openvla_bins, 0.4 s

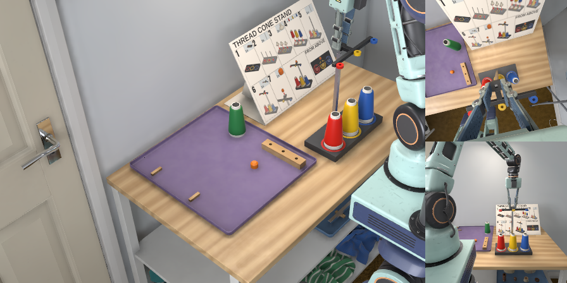R 375 -297 1773, 1 72 69, 70 -50 51, 25. Base. Camera 1287, -7 -76 -65

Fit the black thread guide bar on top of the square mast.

128 135 134 128 128 128 31 128 128 128
